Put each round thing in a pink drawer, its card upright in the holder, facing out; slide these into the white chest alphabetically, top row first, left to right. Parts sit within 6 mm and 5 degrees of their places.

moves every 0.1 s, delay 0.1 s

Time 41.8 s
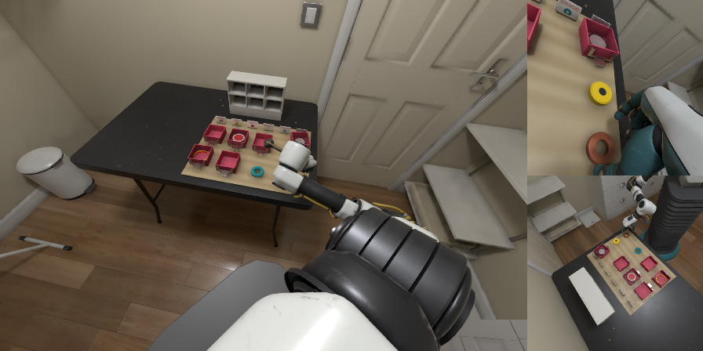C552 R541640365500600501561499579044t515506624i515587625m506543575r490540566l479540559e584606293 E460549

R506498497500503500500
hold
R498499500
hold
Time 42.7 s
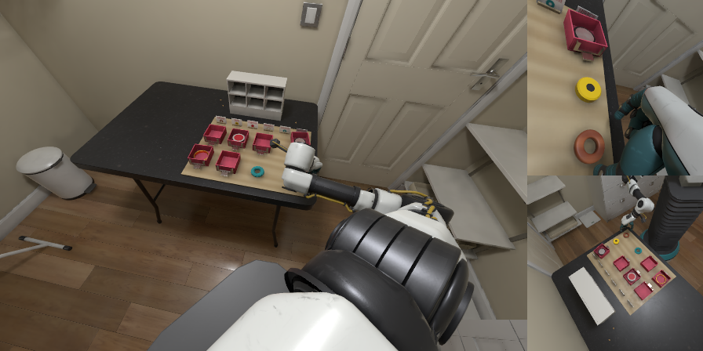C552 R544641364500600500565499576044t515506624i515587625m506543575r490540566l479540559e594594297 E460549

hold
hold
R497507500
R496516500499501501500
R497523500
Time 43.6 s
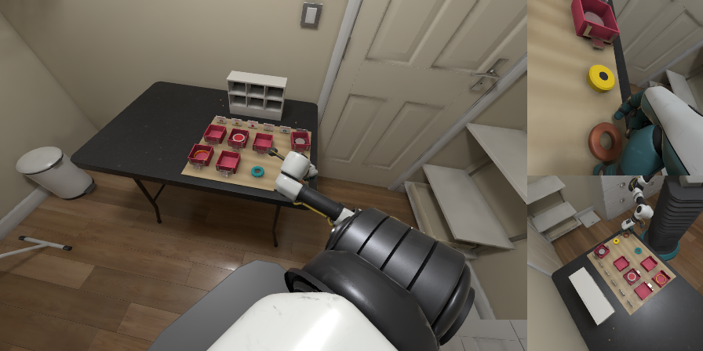C552 R543652364500600499565501576044t515506624i515587625m506543575r490540566l479540559e583610287 E460549

hold
hold
Rt501505500i500494500
Rt501511500i500488500
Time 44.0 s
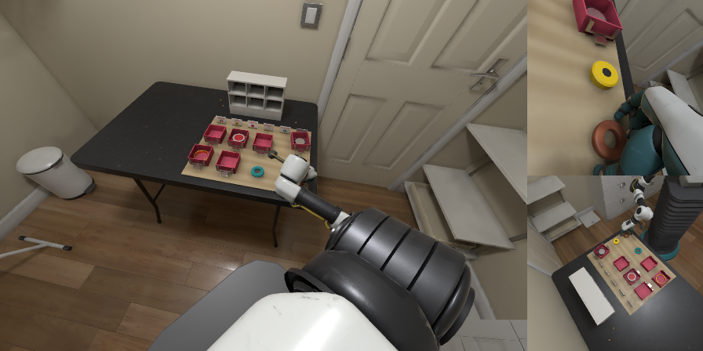C552 R543654364500600500565501576044t515506624i515587625m506543575r490540566l479540559e582612286 E460549

Rt500511500i500488500
Rt500511500i500494500
Rt500499500i500499500
Rt500503499i500494499m500500498r500500499l500500499
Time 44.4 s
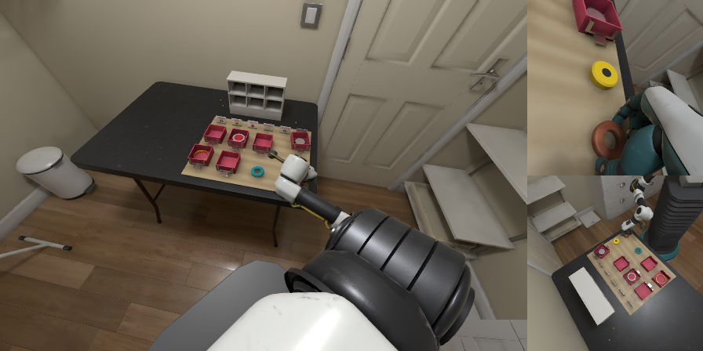C552 R543654364500600500565501576031t515515625i515578626m506543575r490540566l479540559e582612286 E460549

Rt501507499i501489498m500500497r500500497l500500497
Rt501510499i501488498m500500497l501500497
Rt501513499i501488499m500500497r500500497
Rm500500497r500500497l501501498
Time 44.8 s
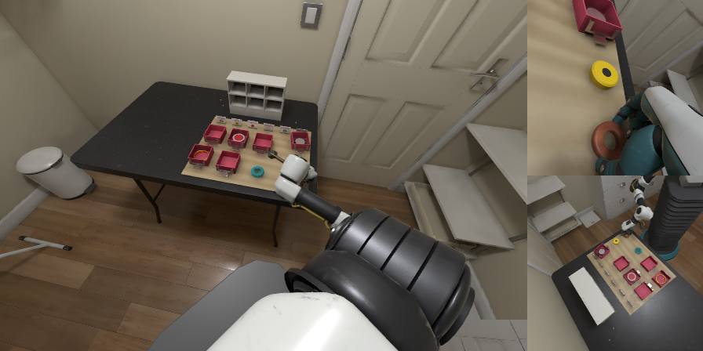C552 R543654364500600500565501576031t515514624i515576625m506543572r490540563l479540557e582612285 E460549

Rm500500497l500500498
Ri501488498m500500497r500500497l500500498
Rm500500497r500500497l500500498
hold
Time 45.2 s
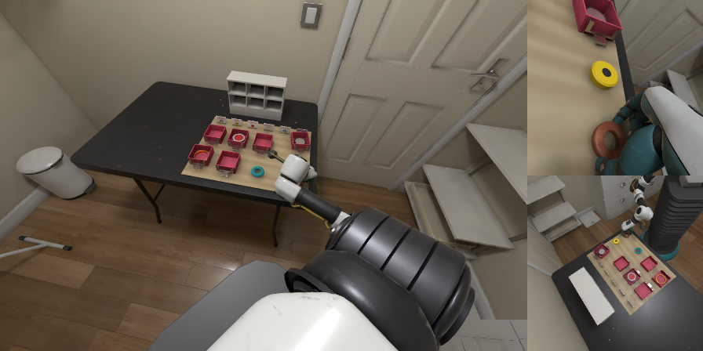C552 R543654364500600500565501576030t515514624i515576626m506543568r490540560l479540555e582612286 E460549

Rm500500497r500501498l500501498
hold
hold
Rm500501498r499501499l500501498
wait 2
Rm500501499r500501499
hold
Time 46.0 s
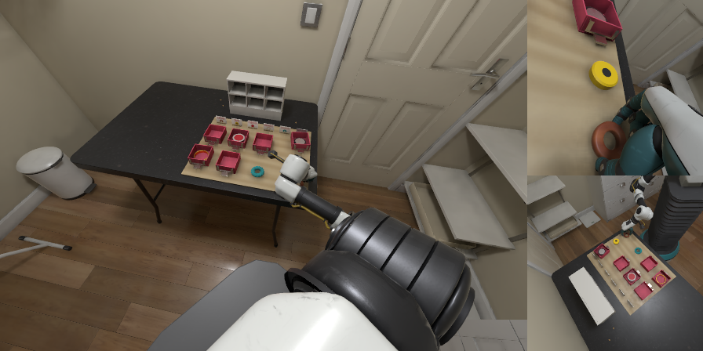C552 R543654364500600500565501576031t515514625i515576625m506544563r490541557l478542551e582612286 E460549

R499494499
R498483500500499500500
R491475503500496500500
R477477507500490500500
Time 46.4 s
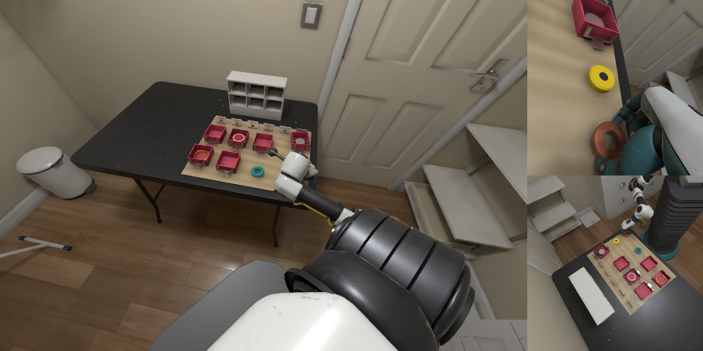C552 R543650365500600500564500577031t515514625i515576625m506545562r490542556l478542551e584610287 E460549

R465484511500484500500
R460491512500482500500
R459495512500482500500
R460497513501481500500
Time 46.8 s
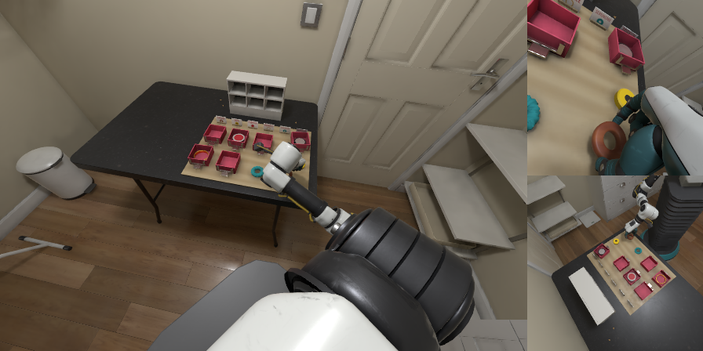C552 R528644369499600499545501589031t515514625i515576625m506545562r490542556l478542551e572617289 E460549

R460497513501481500500
R461496512500481500500
R461496512500481500500
R461496512501481500500
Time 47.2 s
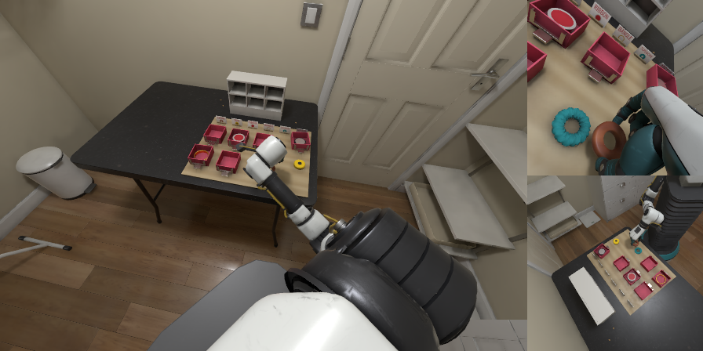C552 R511643375500600499517501598031t515514625i515576625m506545562r490542556l478542551e553624291 E460549

R461496512501481501500
R461496512501482501500
R461496512501482500500t500512498r500501499
R461496511500481500500
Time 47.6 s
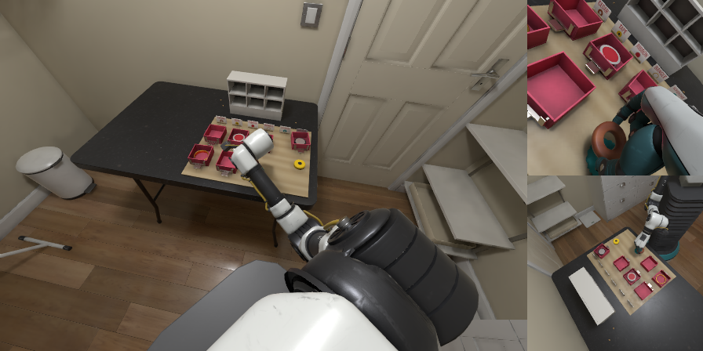C552 R494642381500600499489501599031t515514625i515576625m506545562r490542556l478542551e538625294 E460549

R461496511500481501500
R461495512501481501500
R463495511501482500500
R469496509500485500500
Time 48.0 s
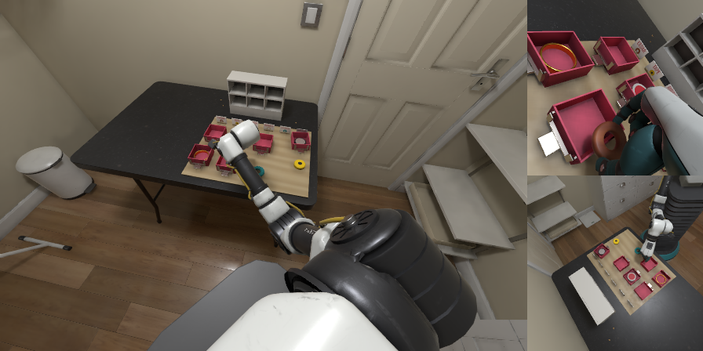C552 R477641387500600499461501592031t515514624i515576625m506545562r490543556l478542550e525622299 E460549

R477497506500489501500
R489497502
hold
R501498499501500500500
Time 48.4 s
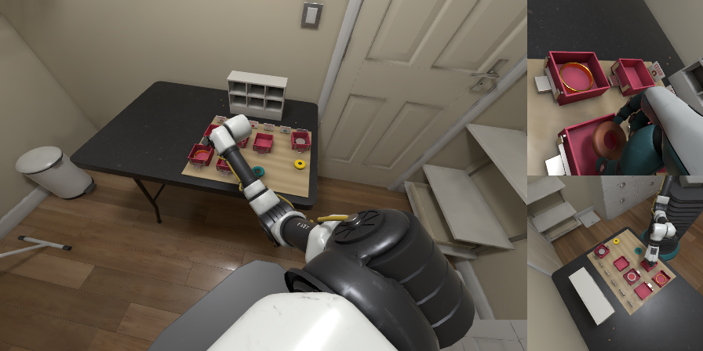C552 R469641389500600499449501586031t515514624i515576625m506545562r490543556l478542550e518619303 E460549

hold
hold
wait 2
R501498498
hold
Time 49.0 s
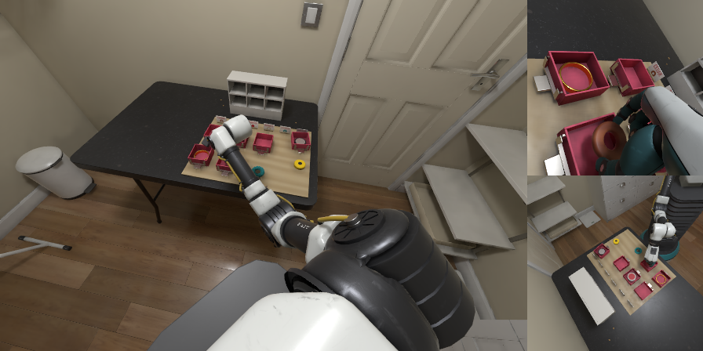C552 R469641390500600500449500586031t515514624i515576625m506545562r490543556l478542550e518619303 E460549

hold
hold
R500505498
R501514497
R501520497
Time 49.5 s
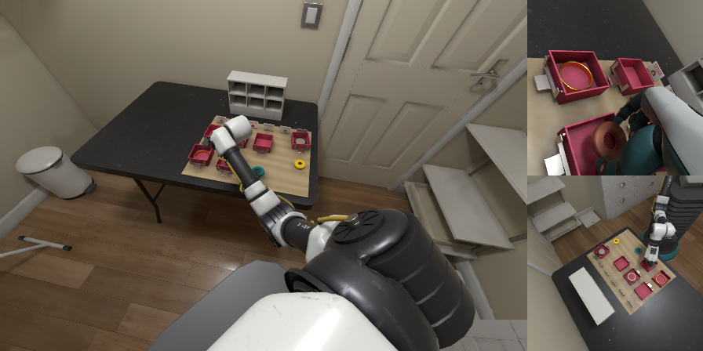C552 R469642389500600500449500586031t515514624i515576625m506545562r490543556l478542550e518619303 E460549

R500520498
R500517498
R500511499
R500505499
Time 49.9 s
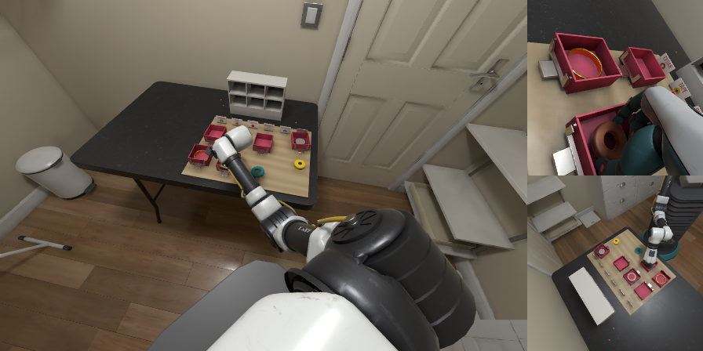C552 R470651389500600500449500586031t515514624i515576625m506545562r490543556l478542550e519621300 E460549

hold
hold
hold
Rt500506499i501494499
Rt499500500i500499500
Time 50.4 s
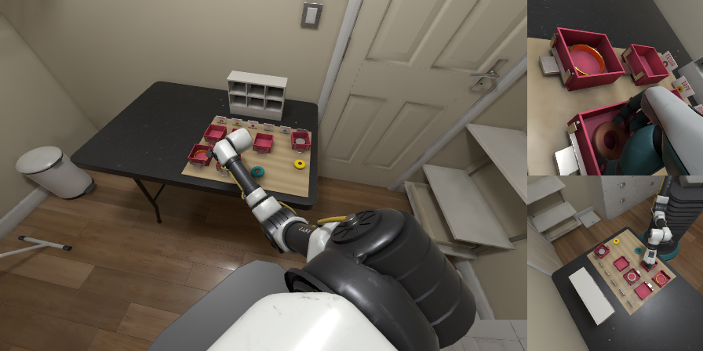C552 R470653389500600500449500586031t515514624i515576625m506545562r490543556l478542550e519621300 E460549

Rt500498500i500502500
Rt500496500i500504500
hold
Rt500498500i500503500m500500501r500500501
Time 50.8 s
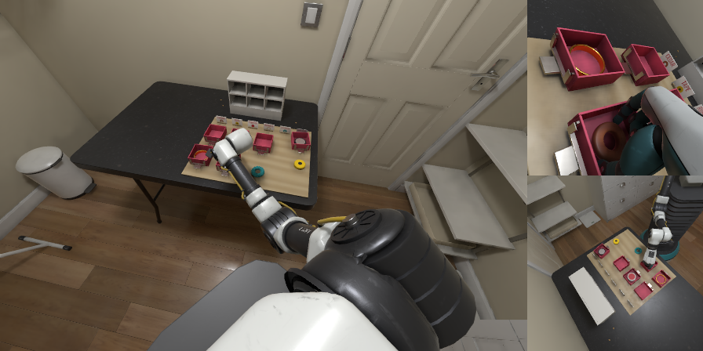C552 R470653389500600500449500586036t515511624i515579625m506545562r490543556l478542550e519621300 E460549

Rt500501500i500502500m500499505r500498504l500499504
Rm500498507r500499503l500499503
R500492499m500499507r500497504l501497504
R500480499m500500506r500499505l501499504
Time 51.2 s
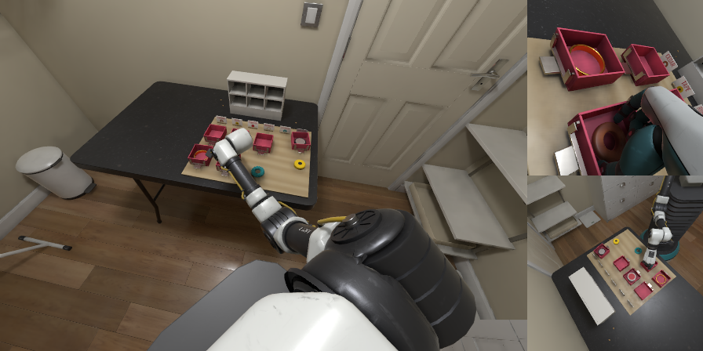C552 R470653389500600500449500586036t515511624i515581625m506544568r490542559l478541553e519621300 E460549

R505469497m500500504r500500504l500500503
R515463494m500500503r500500504l500500503
R528471490500501500500m500500502
R541488486r500500502l500500502
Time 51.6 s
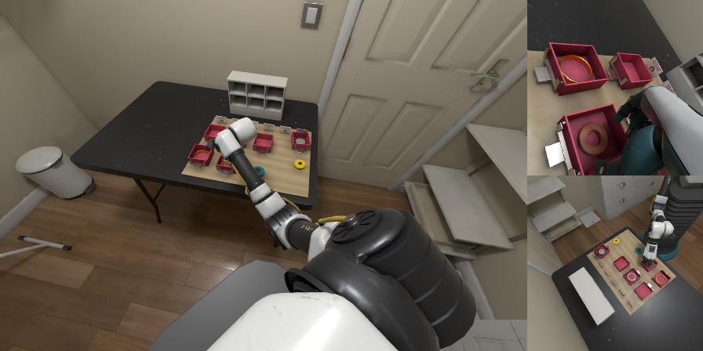C552 R474640387500600500449500586036t515511624i515582625m506543573r490540564l478539557e522620302 E460549

R548500483t500491500i500509500r500500502l500500502
R550503482500501500500
R544502484
R534501487
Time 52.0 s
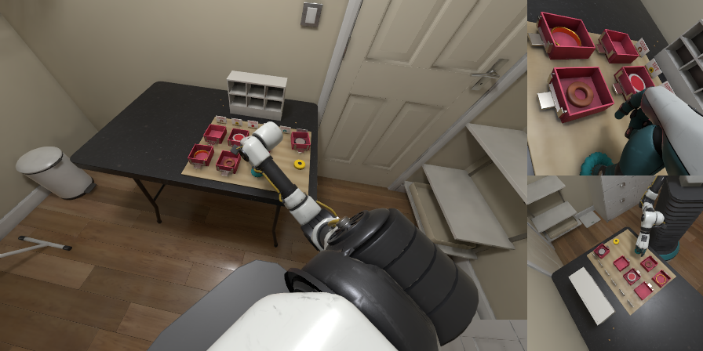C552 R495640380500600501451499587047t515504624i515589625m506544574r490540566l478539560e547621299 E460549

R520500492499500500500
R508499496
hold
hold
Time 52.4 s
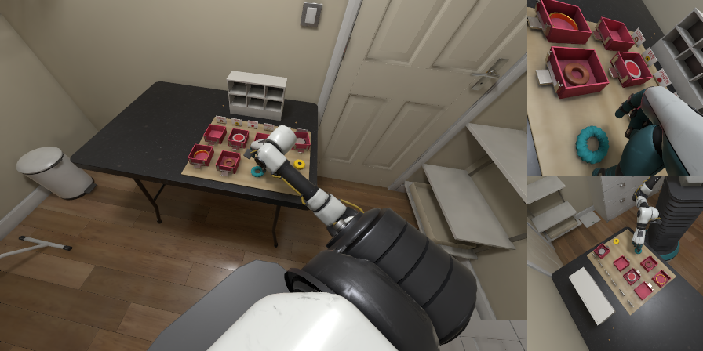C552 R502640378500600500451500587050t515502624i515590625m506544574r490540566l478539560e564616299 E460549

hold
R499508500
R498517500
R499523499
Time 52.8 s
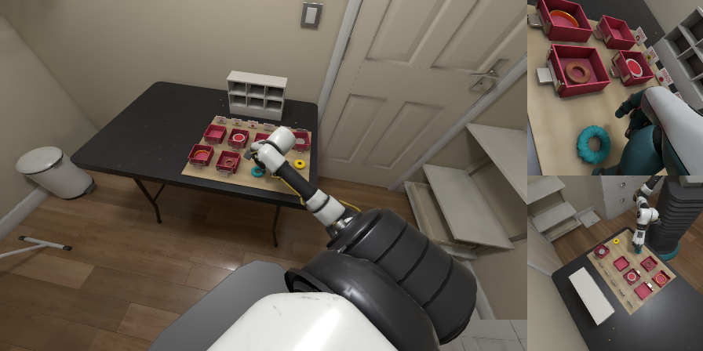C552 R502643378500600500451500587050t515502624i515590625m506544574r490540566l478539560e564617298 E460549

R500524499
R500520499
R499513499
R499506499
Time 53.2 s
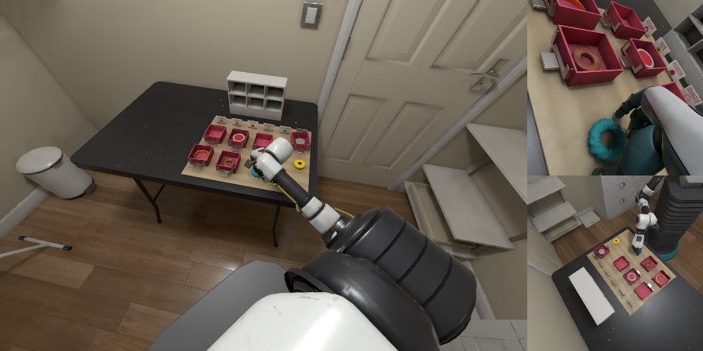C552 R502653378500600500451500587050t515502624i515590625m506544574r490540566l478539560e561620294 E460549

hold
hold
Rt500507500i500494500
Rt500513500i500488500
Rt500513500i500488500
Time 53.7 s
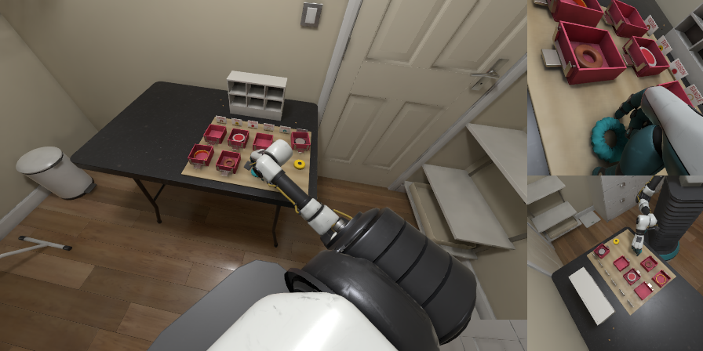C552 R502654378500600500451500587045t515505624i515587625m506544574r490540566l478539560e560621293 E460549

Rt500502500i500499500
Rt501505500i501496500m500500499r500500499l501500499
Rt500509499i501491499m500500497r500500497l501500497
Rt500511499i501488499
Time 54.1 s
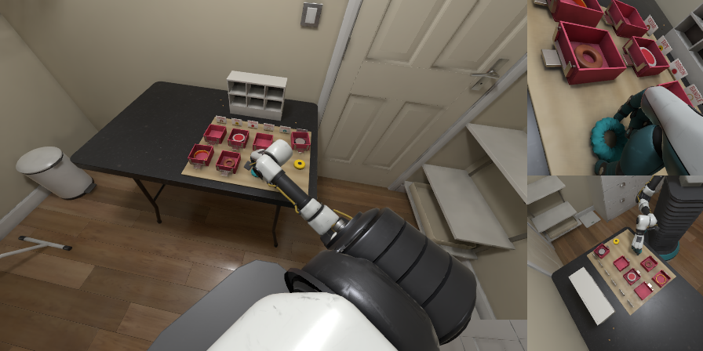C552 R502654378500600500451500587036t515512624i515582626m506544574r490540566l479539559e560621293 E460549

Rt500512499i501487499m500500497r500500497
Rt501512499m500500497r500500497l501500498
Rm500500497l501500498
Rm500500497r500500497l500500498
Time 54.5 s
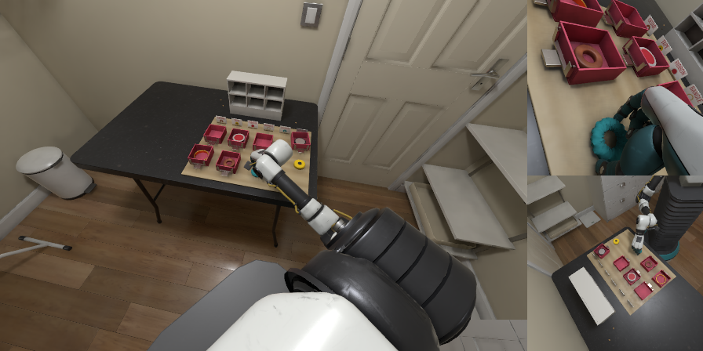C552 R502654378500600500451500587035t515512624i515581625m506544570r490540562l479539556e560621293 E460549

Rm500500497r500500497l500500498
hold
Rm500500497r500501497l500501498
hold
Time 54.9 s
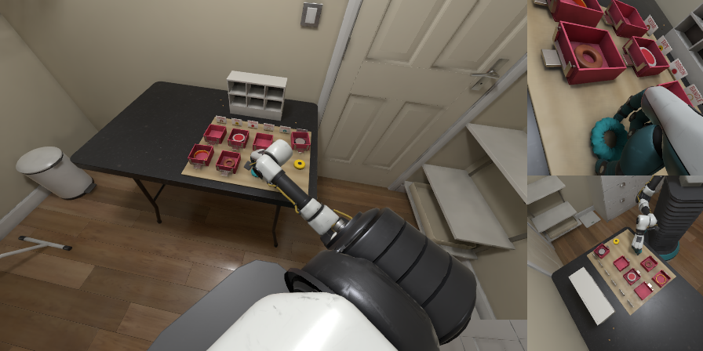C552 R502654378500600500451500587035t515512624i515581625m506544566r491540559l479539554e560621293 E460549

hold
Rm500501498r499501499l500501499
hold
hold
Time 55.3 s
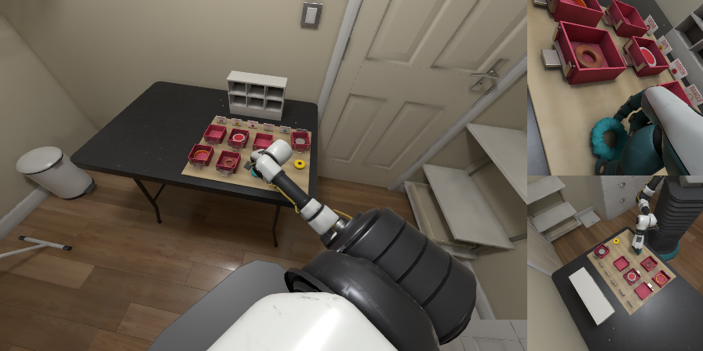C552 R502654378500600500451500587035t515512624i515581625m506544564r490541557l479541552e560621293 E460549

Rr500501499l500501499
R500493499
R500483499
R500474505
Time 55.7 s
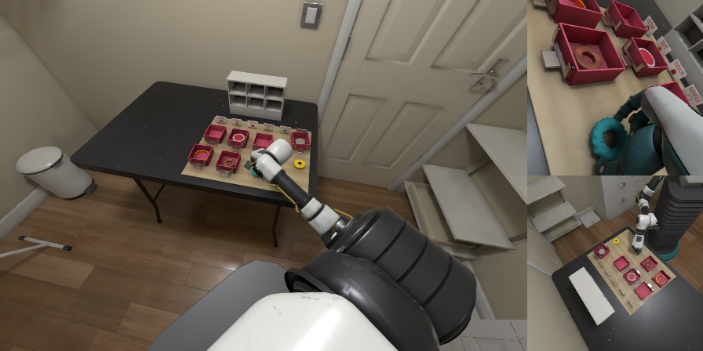C552 R502652378500600500451500587035t515512624i515581625m506545563r490542556l478542551e560621293 E460549

R501469516
R503474529
R505486540500499499500
R506494546
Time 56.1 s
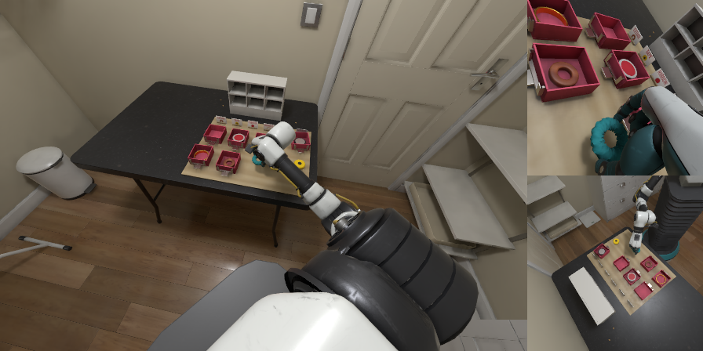C552 R503642388500600500451500587035t515512624i515581625m506545563r490542556l478542551e561616302 E460549

R506496547
R506496547501499500500
R506496546
R506497541
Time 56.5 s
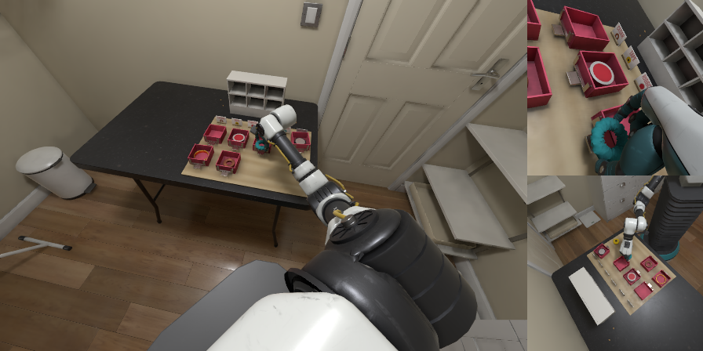C552 R506641409501600499449501586035t515512624i515581625m506545563r490542556l478542551e551610315 E460549

R504497531
R502497520
R501498508
hold
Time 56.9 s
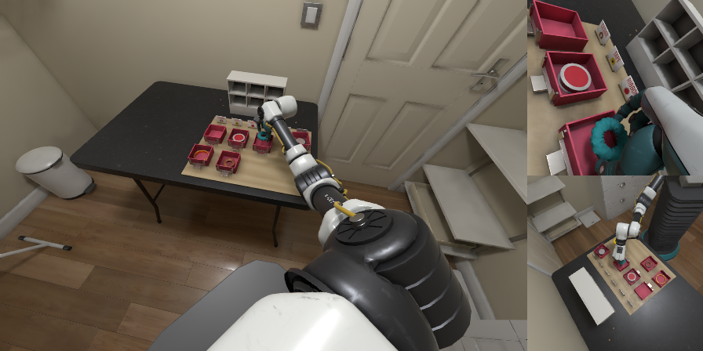C552 R508641421501600499449501586035t515512624i515581625m506545563r490542556l478542551e541603324 E460549

hold
hold
R499506498501499500500
R499514497
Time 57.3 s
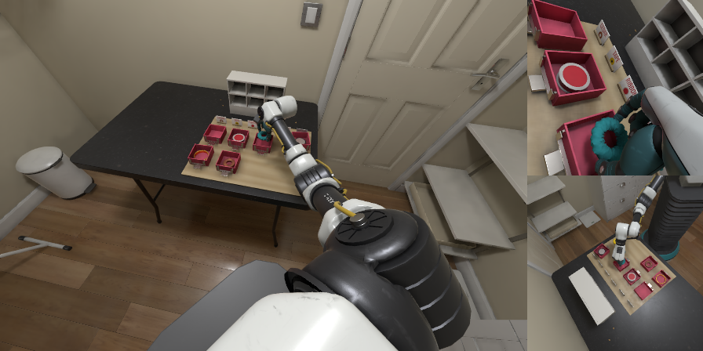C552 R508641421501600500449500586035t515512624i515581625m506545563r490542556l478542551e541602324 E460549

R500520497
R500520499
R500518499
R499512498
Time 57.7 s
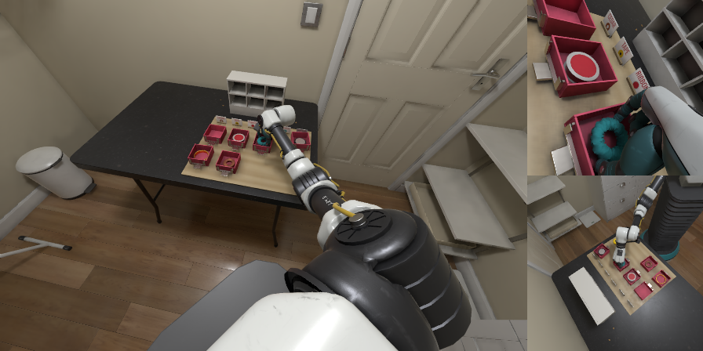C552 R508650421501600500448500586035t515512624i515581625m506545563r490542556l478542551e540604323 E460549

R500505498
hold
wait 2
Rt502513499r500501500
hold
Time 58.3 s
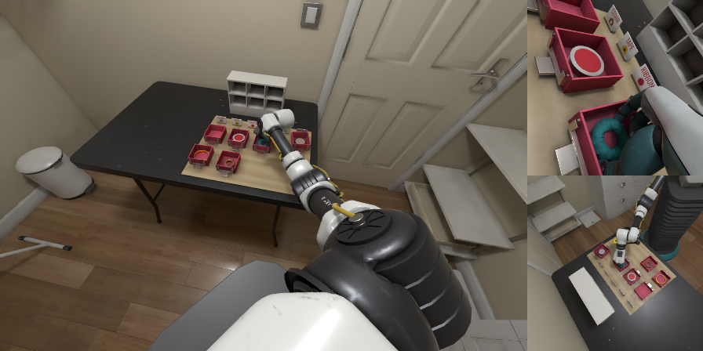C552 R508653421501600501448500586035t515512624i515581625m506545563r490542556l478542551e539605322 E460549

R500497499
R500497499500500501500
hold
hold
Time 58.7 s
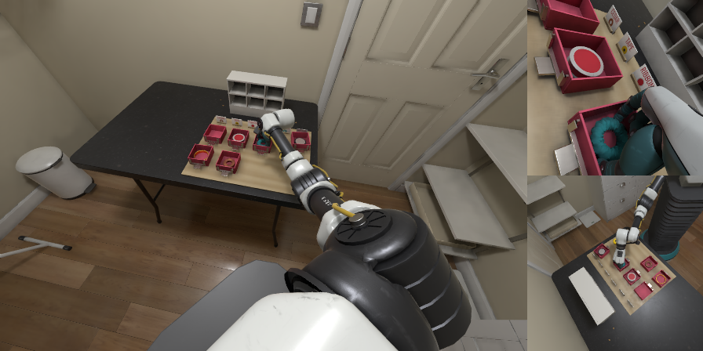C552 R508653421500600501448500586035t516513624i515581625m506545563r490543556l478542551e539605322 E460549

hold
Rt500506500i500494500
Rt499500500i500499500
Rt500498500i500502500
Rt500496500i500504500
hold
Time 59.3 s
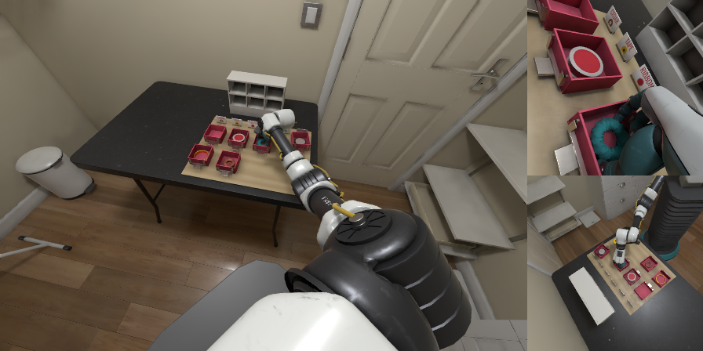C552 R508653421500600501448500586037t516511624i515582626m506545563r490543556l478542551e539605322 E460549

hold
hold
hold
R500490498
R500477498
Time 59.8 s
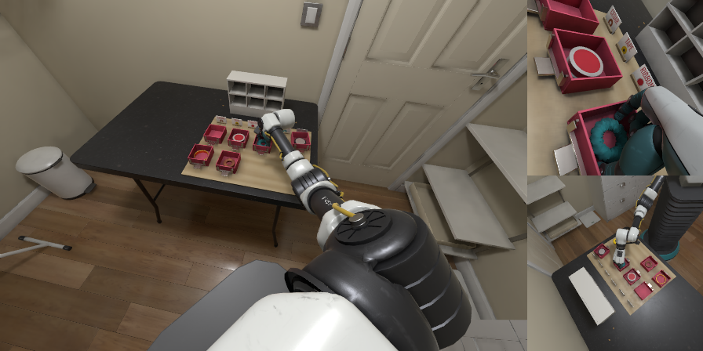C552 R508653421500600500448500586041t516509624i515585626m506545563r490543556l478542551e539605322 E460549

R503467496500502500500m500500501r500500501l500500501
R508464492500507500500m500499505r500497503l501498503
R514472488500512500500t499500500m500498507r500498506l501497504
R519485485500516500500m500498508r500499504l500499503
